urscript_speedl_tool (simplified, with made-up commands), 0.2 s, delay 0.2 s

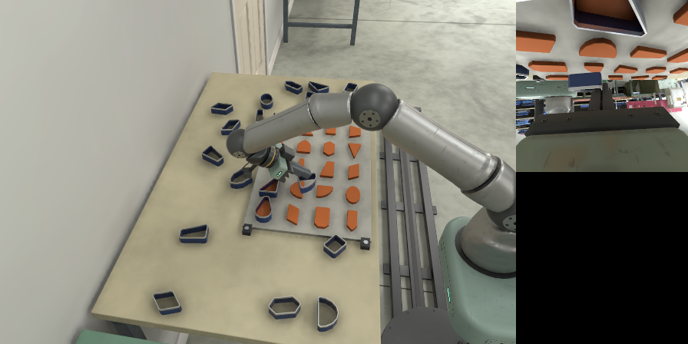R 96 833 859, 79 61 9, -11 0 99, 1. Base. Camera 915, -3 69 72, 100 5 0

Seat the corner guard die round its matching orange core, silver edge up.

speedl(in_tool([-0.022, 0.023, 0.107, 0.41, 0.00, 0.33]), a=5)
rq_move(254)
set_base([0.000, 0.000, 0.00])
